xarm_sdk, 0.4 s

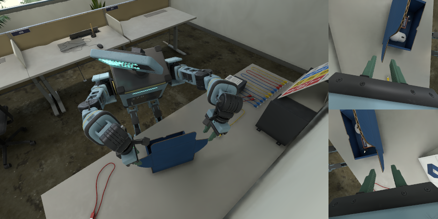R 644 -159 249, -4 23 -97, 100 -3 -5, 42. L 652 179 250, -5 -24 -97, -100 2 4, 36. Base. Camera 992 -138 912, -64 20 -74, 34 94 -4
right.set_servo_cartesian([643.6, -159.3, 248.8, -177.2, -13.3, 87.6])
right.set_gripper_position(321)
left.set_servo_cartesian([651.7, 179.4, 249.7, 177.4, -14.0, -90.7])
left.set_gripper_position(281)
base.move(0.0, 0.0, 0.0)

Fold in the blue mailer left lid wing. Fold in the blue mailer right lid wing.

right.set_servo_cartesian([640.2, -149.8, 218.1, -177.2, -13.3, 88.0])
right.set_gripper_position(244)
left.set_servo_cartesian([651.7, 171.1, 218.6, 177.4, -14.0, -90.8])
left.set_gripper_position(265)
base.move(-0.1, 0.1, 0.0)
